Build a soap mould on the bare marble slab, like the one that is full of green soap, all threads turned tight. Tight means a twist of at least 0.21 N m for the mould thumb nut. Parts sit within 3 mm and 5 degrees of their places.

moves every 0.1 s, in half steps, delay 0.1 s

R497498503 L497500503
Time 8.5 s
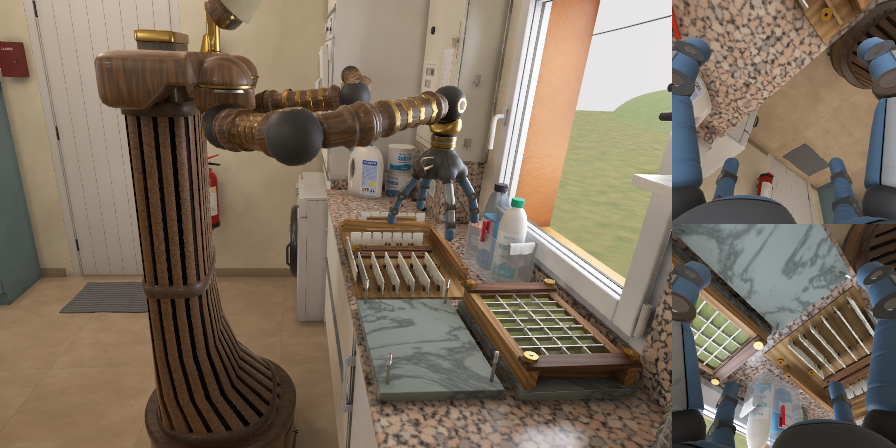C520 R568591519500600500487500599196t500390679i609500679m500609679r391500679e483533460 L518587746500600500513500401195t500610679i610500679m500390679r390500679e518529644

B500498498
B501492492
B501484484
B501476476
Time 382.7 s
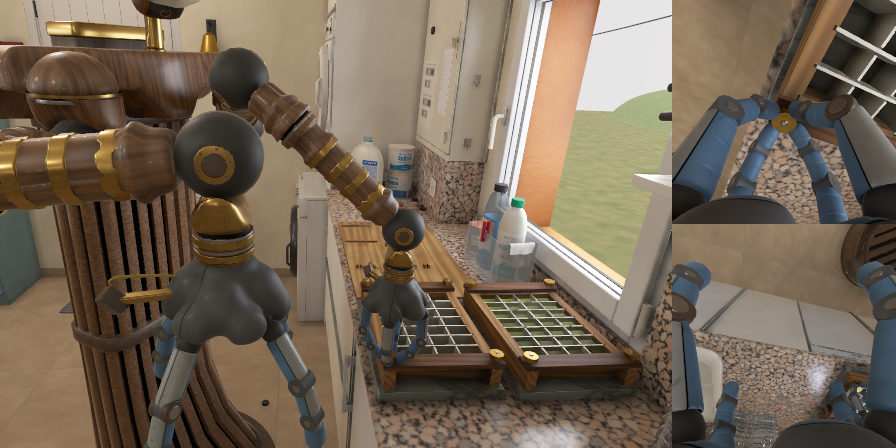C520 R476591355500600500545500589196t500390679i609500679m500609679r391500679e372533355 L537644449500600500539500592022t500521679i521500678m500479678r479500678e458509470

L498496502498602500500e530478516
L498496502500588500500
L500496502500562500500e497512495
L498496502500534500500e485524487
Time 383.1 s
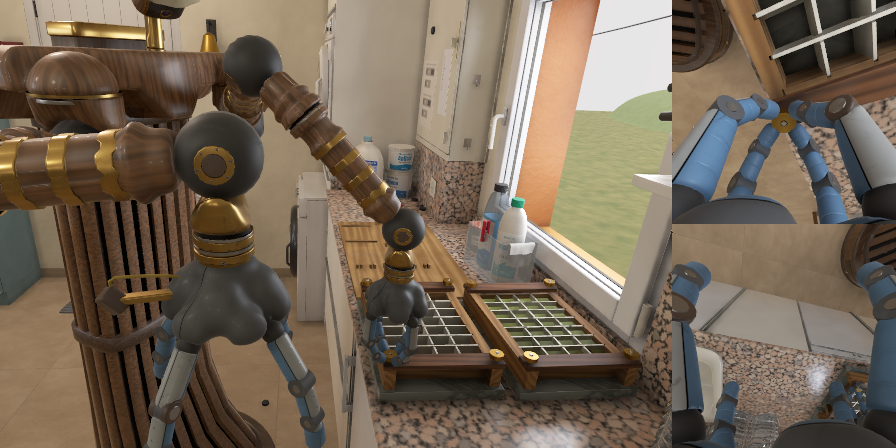C520 R476591355500600500545500589196t500390679i609500679m500609679r391500679e372533355 L537644449500600500590500543022t500521679i521500678m500479678r479500678e463503473

hold
L498496502498502500500
hold
hold
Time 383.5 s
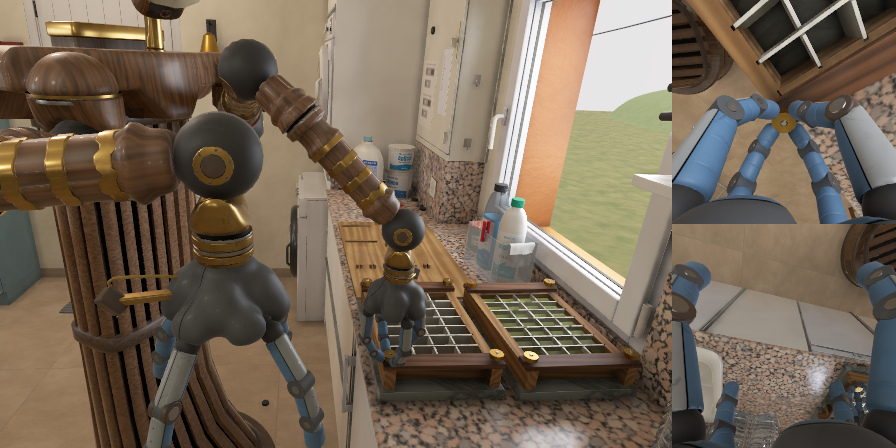C520 R476591355500600500545500589196t500390679i609500679m500609679r391500679e372533355 L537644449500600500596500528022t500521679i521500678m500479678r479500678e461505472

Li487501494m501513493r513500493
L498496502500498500500t500495498i494501497m500506497r506500497e492518492
L498498502500496500500t500501500i500500499m499500500r500500501e487524489
L498498502500492498500i501500500m500499500r499500500e487522489
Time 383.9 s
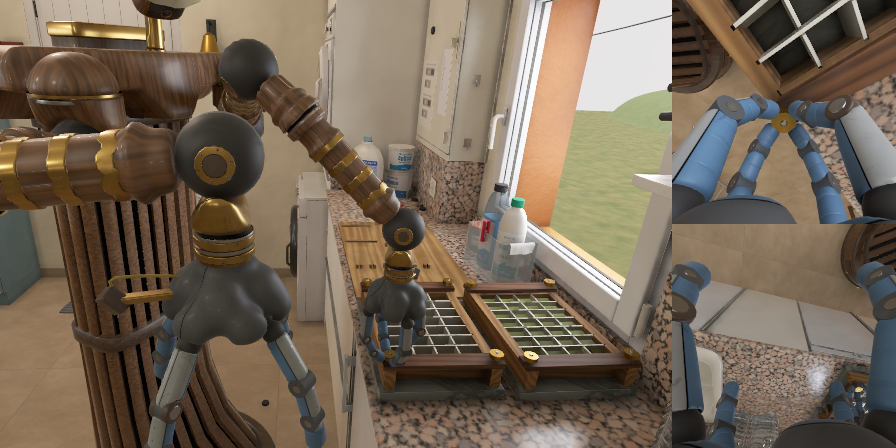C520 R476591355500600500545500589196t500390679i609500679m500609679r391500679e372533355 L537644449499600500596501529023t500521679i521500678m501479678r479500678e461506471

L498498502500486500500t500501500i501500500m500498500r498500500e485526487
L499500504500460500500t500502499i501500499m500498499r498500499e463556474
L499500504500432500500t500503499i503500499m500497499r497500499e441588464
L498500502500414500500t500504500i504499500m499496500r496500500e434612464
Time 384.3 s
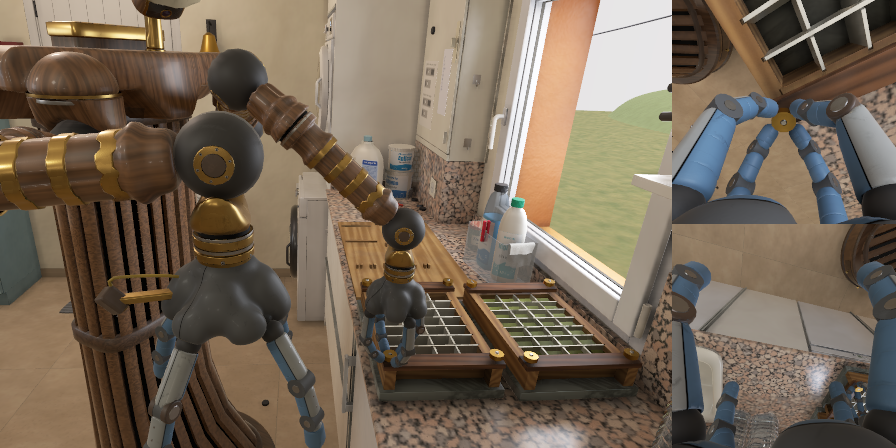C520 R476591355500600500545500589196t500390679i609500679m500609679r391500679e372533355 L537644449500600500590500544027t500523679i523500679m501476679r477500679e455511468

L498500502500406500500e436626470
L498498502500404500500e457606481
L499500504500404500500i501500500
L501500506500404500500
